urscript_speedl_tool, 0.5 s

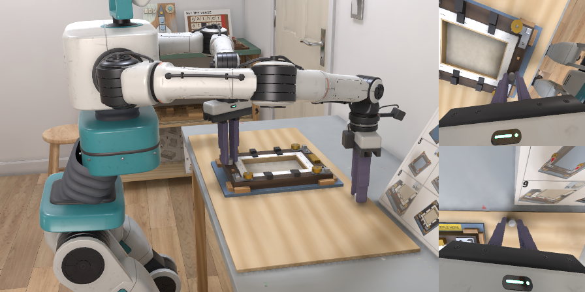R 325 544 1168, 0 100 0, 3 0 -100, 32. L 14 512 1346, 0 100 0, -81 1 -59, 19. Base. Camera 1350, -1 33 94, 100 3 0

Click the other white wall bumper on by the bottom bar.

speedl(in_tool([0.000, 0.000, 0.000, 0.00, 0.00, 0.00]), a=5) # right
rq_move(255) # right
speedl(in_tool([0.000, 0.000, 0.000, 0.00, 0.00, -0.02]), a=5) # left
rq_move(255) # left
set_base([0.000, 0.000, 0.000])
